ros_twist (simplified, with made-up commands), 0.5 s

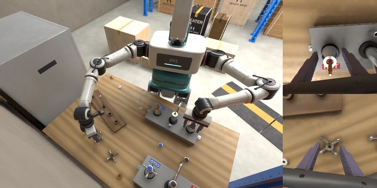R 600 -365 32, 0 0 -100, 75 66 0, 56. L 415 182 67, -7 3 -100, -20 -98 -1, 68. Base. Camera 859 17 870, -60 -19 -78, -27 96 -3

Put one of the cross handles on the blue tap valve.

right_twist: {linear: {x: 0.000, y: -0.002, z: -0.026}, angular: {x: 0.00, y: 0.01, z: 0.01}}
right_gripper: {position: 0.025}
left_twist: {linear: {x: 0.000, y: 0.000, z: 0.000}, angular: {x: 0.00, y: 0.00, z: 0.00}}
left_gripper: {position: 0.068}
cmd_vel: {linear: {x: 0.000, y: 0.000}, angular: {z: 0.000}}
